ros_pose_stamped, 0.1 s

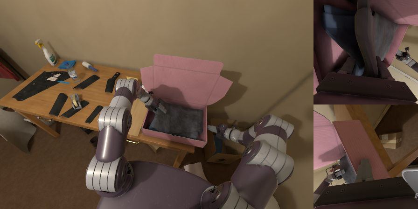R 521 -225 72, 44 71 -54, -29 -46 -84, 0. L 542 117 107, 0 -68 -73, -1 -73 68, 54. Base. Head 14 52. Camera 18 18 870, 60 15 -78, 25 -97 0
right_pose: {position: {x: 0.5213, y: -0.2254, z: 0.0717}, orientation: {x: -0.843, y: 0.244, z: -0.129, w: 0.461}}
right_gripper: {position: 0.0000}
left_pose: {position: {x: 0.5421, y: 0.1171, z: 0.1074}, orientation: {x: 0.931, y: -0.002, z: 0.001, w: 0.364}}
left_gripper: {position: 0.0539}
base: {forward: 0.0000, left: 0.0000, turn_left: 0.000}
head: {pan: 0.251, tilt: 0.900}

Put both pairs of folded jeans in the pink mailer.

right_pose: {position: {x: 0.5209, y: -0.2248, z: 0.0717}, orientation: {x: -0.844, y: 0.244, z: -0.129, w: 0.461}}
left_pose: {position: {x: 0.5418, y: 0.1164, z: 0.1084}, orientation: {x: 0.930, y: 0.003, z: 0.003, w: 0.367}}
left_gripper: {position: 0.0143}
base: {forward: 0.0000, left: -0.0002, turn_left: 0.000}
